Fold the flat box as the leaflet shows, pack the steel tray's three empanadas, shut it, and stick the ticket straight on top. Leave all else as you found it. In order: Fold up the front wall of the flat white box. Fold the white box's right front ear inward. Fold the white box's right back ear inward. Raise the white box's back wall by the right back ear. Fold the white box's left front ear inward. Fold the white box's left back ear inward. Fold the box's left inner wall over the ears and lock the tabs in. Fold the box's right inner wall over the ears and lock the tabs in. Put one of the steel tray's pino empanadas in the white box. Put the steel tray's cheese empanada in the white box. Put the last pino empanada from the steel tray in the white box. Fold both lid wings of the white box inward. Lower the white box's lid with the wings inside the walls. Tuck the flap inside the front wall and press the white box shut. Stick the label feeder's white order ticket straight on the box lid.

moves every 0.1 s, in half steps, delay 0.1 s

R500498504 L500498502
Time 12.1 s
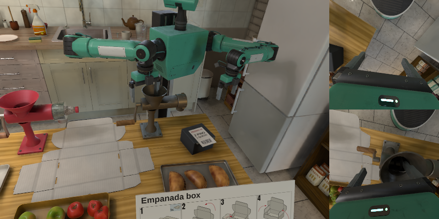C535 R486623452500600500582499557110e403583490 L593640494500600499582500557110e662596557

R500496502 L500496502
R498488502e502488500 L500490504e500492498
R498480504e500480500 L500480504e500482500
R500472504e502470498 L500470504e500474498
R500464504e502462498 L500464502e500466498
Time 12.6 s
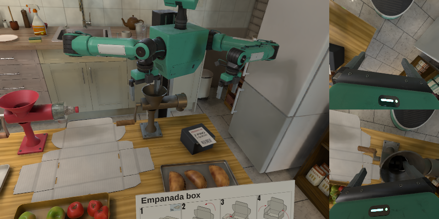C535 R486620452501600500582499557110e403581490 L593637494500600499582500557110e661594557

R500456504e502454500 L500456502e500460498
R500448504e502448502 L500450502e498456498
R500448502e502448502 L500450504e498458498
R500454502e502454500 L500456504e500462498
R500458504e502458500 L500460502e500462498
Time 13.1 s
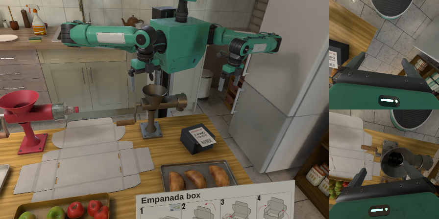C535 R486608452501600500582499557110e403569490 L593625494500600499582500557110e661583557

R498462504e502460500 L500462502e500464498
R498462504e500460500 L500462504e500466498
R500460504e502456498 L500460504e500462498
R500456504e502452498 L502456504e500458498
R500452504e502450500 L502454502e500456498
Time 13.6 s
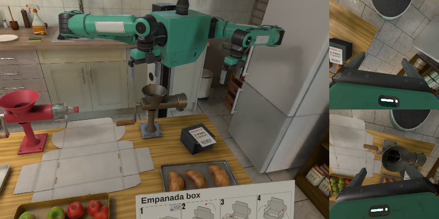C535 R486598452500600500582499557110e403559490 L593615494500600500582500557110e661573557

R500452504e502450500 L500452502e498456498
R500456504e502454500 L500454504e498458498
R498458502e502456500 L500458504e500462498
R498458502e502458498 L500460504e500464498
R500456504e502454498 L500456502e498460498
